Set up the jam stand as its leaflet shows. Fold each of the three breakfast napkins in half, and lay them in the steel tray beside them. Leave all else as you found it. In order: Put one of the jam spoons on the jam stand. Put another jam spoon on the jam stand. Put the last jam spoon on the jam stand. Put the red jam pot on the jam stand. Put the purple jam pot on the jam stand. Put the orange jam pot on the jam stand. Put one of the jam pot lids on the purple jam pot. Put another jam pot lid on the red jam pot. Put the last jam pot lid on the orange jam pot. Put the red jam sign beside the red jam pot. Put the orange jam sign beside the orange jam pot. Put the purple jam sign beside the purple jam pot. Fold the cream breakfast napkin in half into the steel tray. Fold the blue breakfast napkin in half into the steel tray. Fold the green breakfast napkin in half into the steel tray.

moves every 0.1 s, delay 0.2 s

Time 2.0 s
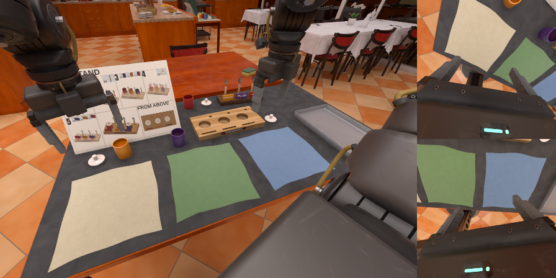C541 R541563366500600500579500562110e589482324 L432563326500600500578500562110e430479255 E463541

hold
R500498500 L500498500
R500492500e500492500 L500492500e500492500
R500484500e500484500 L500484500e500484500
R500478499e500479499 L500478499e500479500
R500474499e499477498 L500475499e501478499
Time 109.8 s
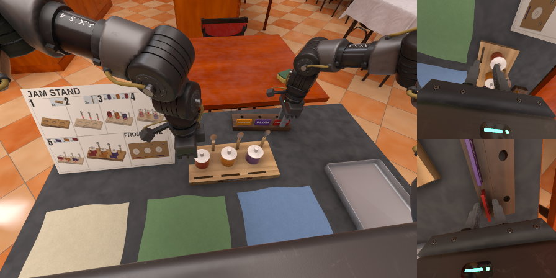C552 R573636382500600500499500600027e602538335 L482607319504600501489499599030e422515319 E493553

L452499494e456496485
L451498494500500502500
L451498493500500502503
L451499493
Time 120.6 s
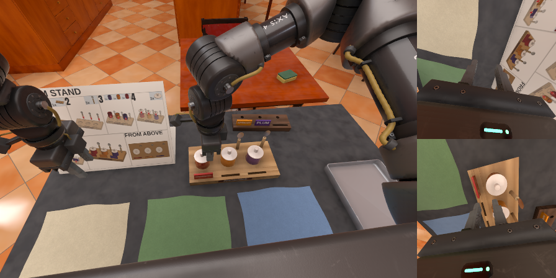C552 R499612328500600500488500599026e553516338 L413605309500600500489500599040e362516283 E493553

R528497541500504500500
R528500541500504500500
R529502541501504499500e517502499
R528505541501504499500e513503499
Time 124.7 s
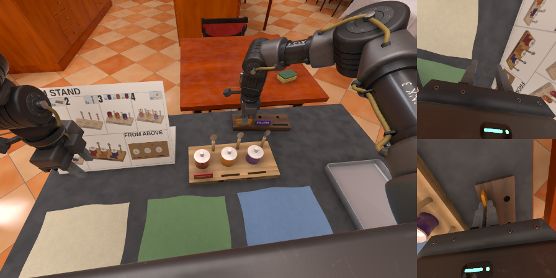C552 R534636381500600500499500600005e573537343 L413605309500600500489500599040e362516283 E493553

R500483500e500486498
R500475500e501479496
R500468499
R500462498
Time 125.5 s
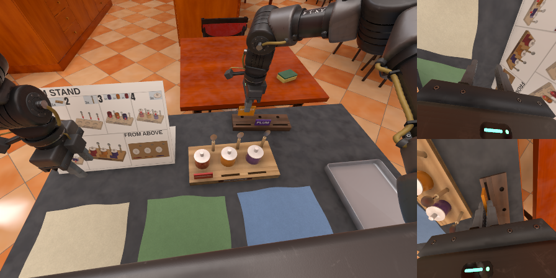C552 R533614379500600500499500600005e575523340 L413605309500600500489500599040e362515283 E493553

R490478466
R489482462e507481491
R488485460e504483492
R487489459499498500500
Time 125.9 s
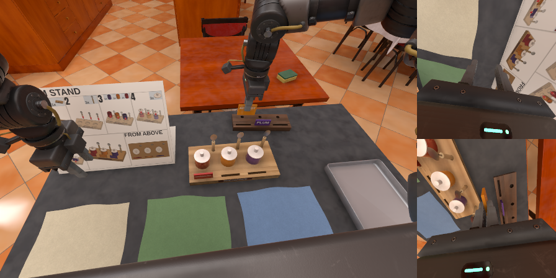C552 R529603367500600501499499600005e579514336 L413605309500600500489500599040e362515283 E493553

R486493458499497500500
R486497458499496500500
R487500457499496500500
R487502457499496500500
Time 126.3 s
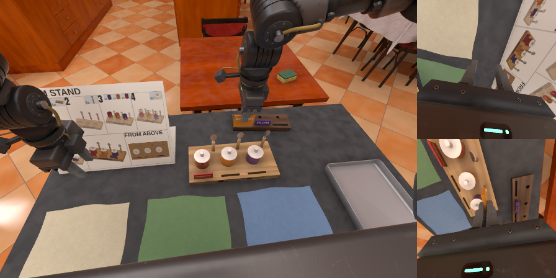C552 R524599348500600501496499600005e580509333 L413605309500600500489500599040e362516283 E493553

R487505459499496500500e487496501
R488514465499497500500
R491523472499498500500
R493532479
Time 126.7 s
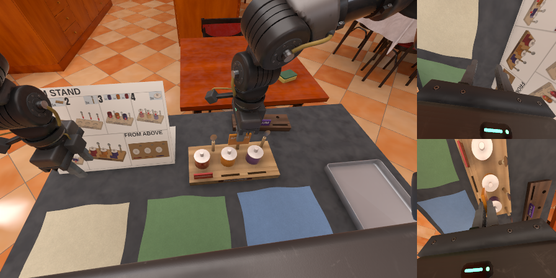C552 R519600330501600500490500599005e576507333 L413605309500600500489500599040e362516283 E493553

R495538485
R497537491
R499534495
R500529498501500501500
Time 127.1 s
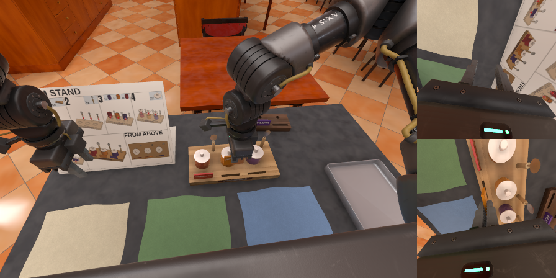C552 R516615322501600499489501599005e568516338 L413605309500600500489500599040e362516283 E493553

R500524499e495518505
R500518500
R500513500
R500507500
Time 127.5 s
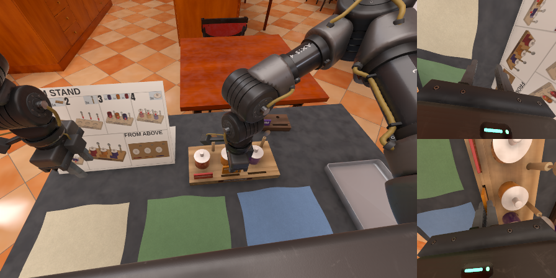C552 R516627321500600500489500599005e565527342 L413605309500600500489500599040e362515283 E493553

hold
hold
R501502500
R501505500
R500507500
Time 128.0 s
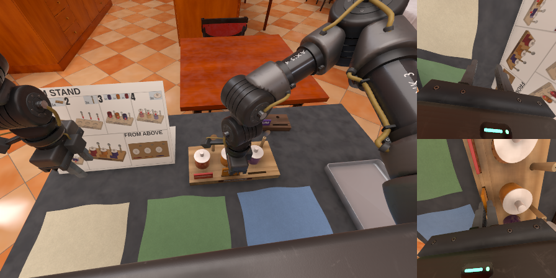C552 R516630321500600500489500599005e564530342 L413605309500600500489500599040e362515283 E493553

R500507500
R500508500
R500507499
R500506500
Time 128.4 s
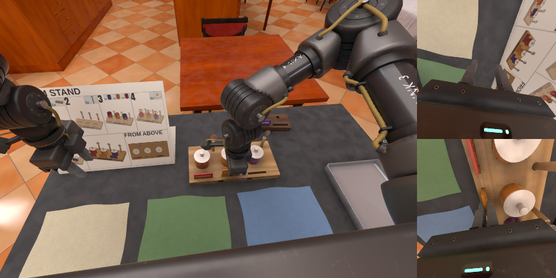C552 R516633321500600500489500599005e564533343 L413605309500600500489500599040e362515283 E493553

R500506500
hold
R500501500
hold
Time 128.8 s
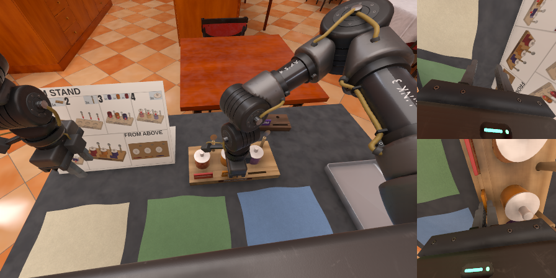C552 R516636321500600500489500599005e564535343 L413605309500600500489500599040e362515283 E493553

hold
R500501500500500500511
hold
hold
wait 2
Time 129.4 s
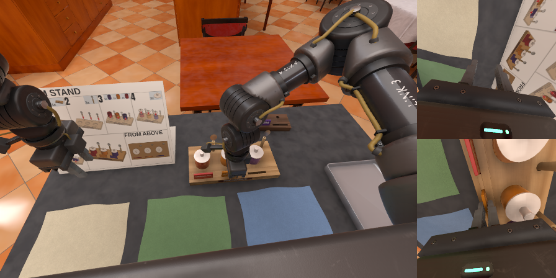C552 R516636321500600500489500599015e564536344 L413605309500600500489500599040e362516283 E493553

hold
hold
R500492500
R500484500
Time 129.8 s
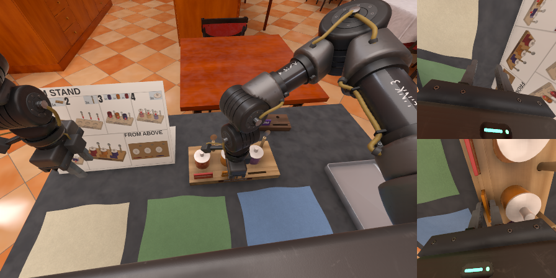C552 R516636321500600500489500599016e564536344 L413605309500600500489500599040e362515283 E493553

R500476499
R501470500
R504466505e510468491
R508465512500500500507
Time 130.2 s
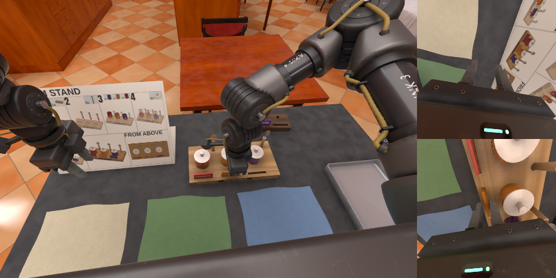C552 R516630321500600500489500599016e565530342 L413605309500600500489500599040e362515283 E493553

R513467521
R519472529499500500510
R523479535
R525486537500501499500
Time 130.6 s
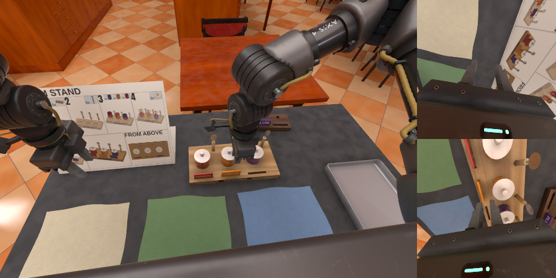C552 R520615327500600501489499599022e573518339 L413605309500600500489500599040e362516283 E493553

R525492539500503500500
R526496541500505500500e520500494
R527500541501505500500
R527501541501504500500
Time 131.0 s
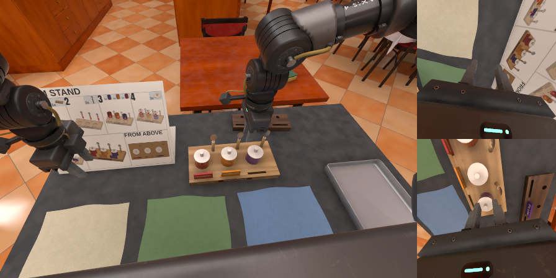C552 R530608343500600499491500600026e586515335 L413605309500600500489500599040e362516283 E493553

R526506540500504499500
R525511538
R524517537501501500500
R523522535
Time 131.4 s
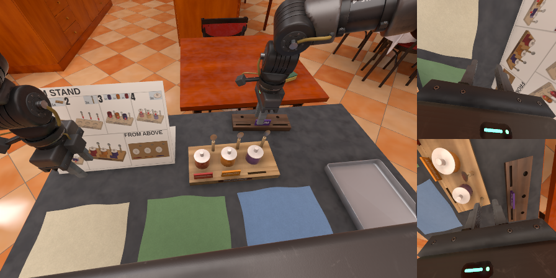C552 R541608361500600499497501600026e591517334 L413605309500600500489500599040e362515283 E493553

R520526531e495516507
R516528525
R509529516
R504529508
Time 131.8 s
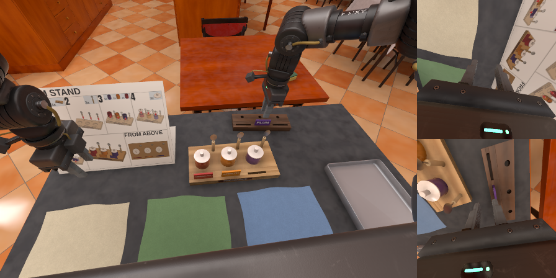C552 R551617376499600499498501600026e591524336 L413605309500600500489500599040e362515283 E493553

R501527503e500524505
R500523500e500522504
R500518499
R499512499
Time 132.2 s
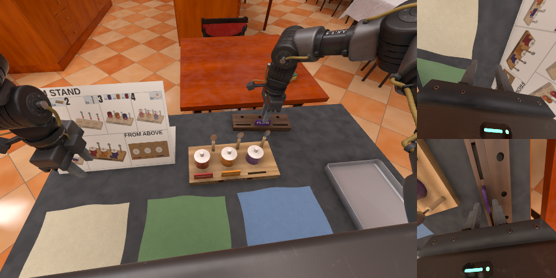C552 R554630381500600499498501600026e590533339 L413605309500600500489500599040e362516283 E493553

R499506500
hold
hold
R500500500500500500496
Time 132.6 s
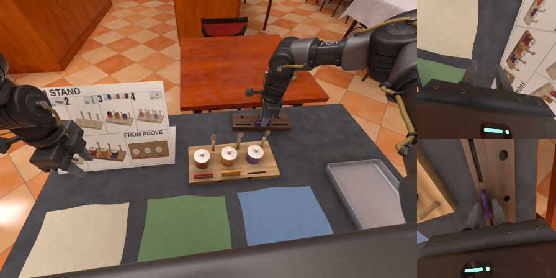C552 R554635381500600500498500600026e590538340 L413605309500600500489500599040e362515283 E493553

hold
R500500500500500500496
R500500499500500500496
R500500499500500500496
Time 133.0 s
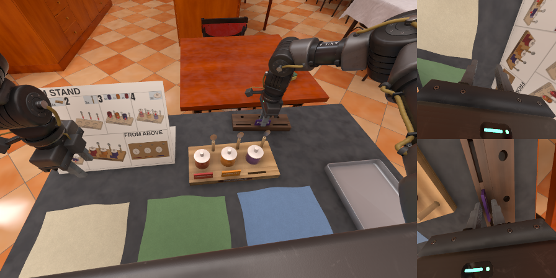C552 R554636381500600500498500600020e590538340 L413605309500600500489500599040e362515283 E493553

R500500500500500500496
R500500500500500500496
R500500500500500500496
R500500500500500500497
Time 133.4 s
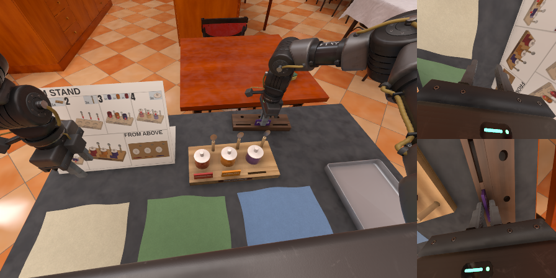C552 R554636381500600500498500600012e590538340 L413605309500600500489500599040e362515283 E493553

hold
R500499500500500500497
hold
hold
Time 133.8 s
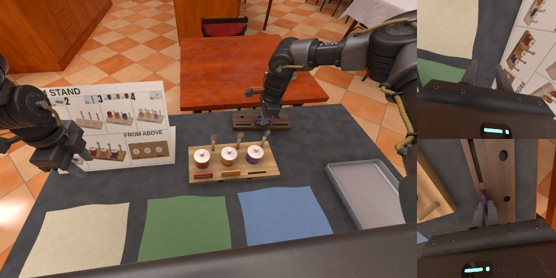C552 R554636381500600500498500600006e590538340 L413605309500600500489500599040e362515283 E493553

hold
R500493500
R500484500500500500505
R500475500
R500469499
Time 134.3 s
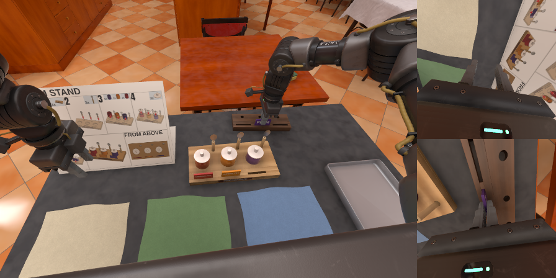C552 R554633381500600500498500600005e590536339 L413605309500600500489500599040e362515283 E493553

R500464498
R500460497
R498462491
R495467482e506476491
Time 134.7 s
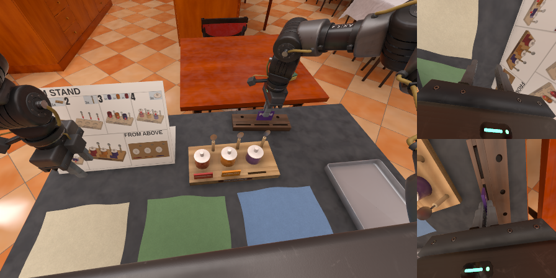C552 R554621381500600500498500600005e591529338 L413605309500600500489500599040e362515283 E493553

R493472474
R491476467e510478488
R491481463e509476486
R490485461
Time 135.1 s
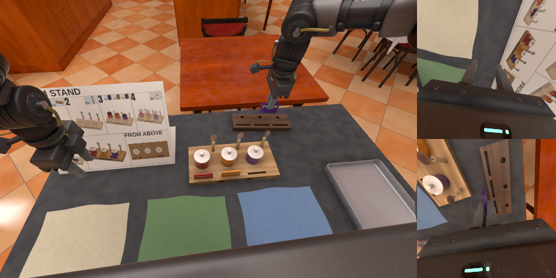C552 R552607374500600500498500600005e595519334 L413605309500600500489500599040e362516283 E493553

R489489459499499500500
R489493458499497500500
R489497458499496500500
R489500458499496500500e501495497
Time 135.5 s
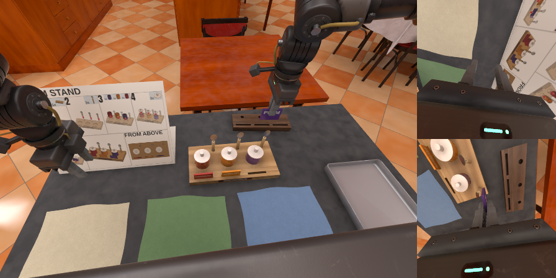C552 R548599357500600501498499600005e599511328 L413605309500600500489500599040e362516283 E493553

R489503458499496500500e498494498
R490506460499496500500e495497501
R491515466499497500500e493506507
R492525473499498500500e490513512
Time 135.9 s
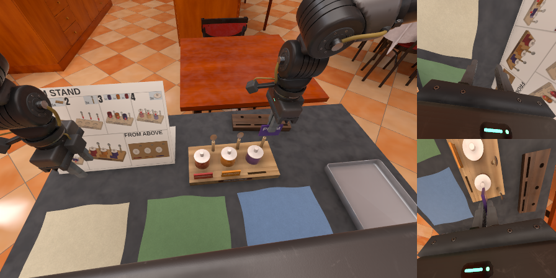C552 R544599338500600501492500600005e600509327 L413605309500600500489500599040e362516283 E493553

R494533481e489520515
R496537487e489526516
R498537492e491528515
R499533495e493526512
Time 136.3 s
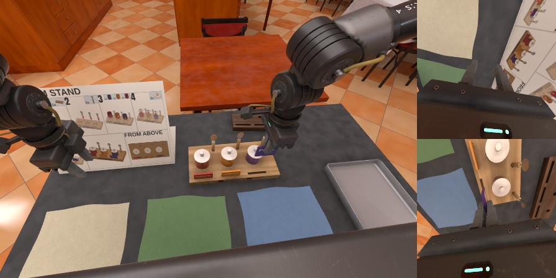C552 R540609326501600500489500599005e595514331 L413605309500600500489500599040e362516283 E493553

R500527498
R500523499e501525508
R500518500
R500513500
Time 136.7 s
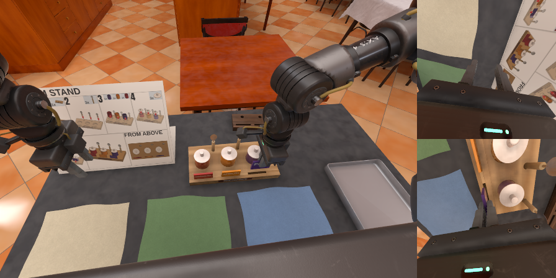C552 R540624324501600499488501599005e591525337 L413605309500600500489500599040e362515283 E493553

R500506500
R500501500
hold
hold
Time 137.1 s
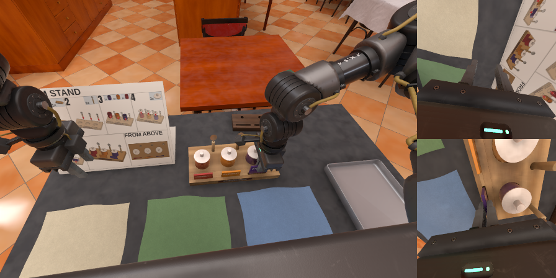C552 R540630324500600500489500599005e591532338 L413606309500600500489500599040e362516283 E493553

R500503500
R500506500
R500507500
R500507500
R500508500
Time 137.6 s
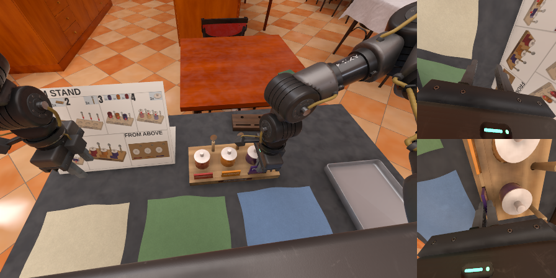C552 R540631324500600500488500599005e591534339 L413605309500600500489500599040e362516283 E493553

R500507500
R500507500
R500506500
R500503500
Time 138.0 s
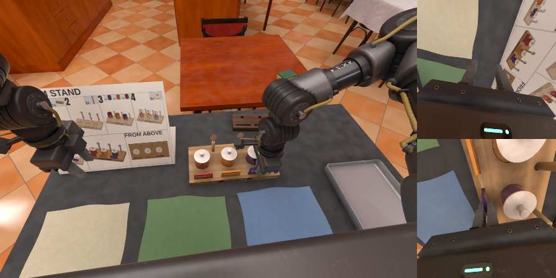C552 R540635324501600500489500599005e591537339 L413605309500600500489500599040e362516283 E493553

hold
hold
R500501500500500500511
hold
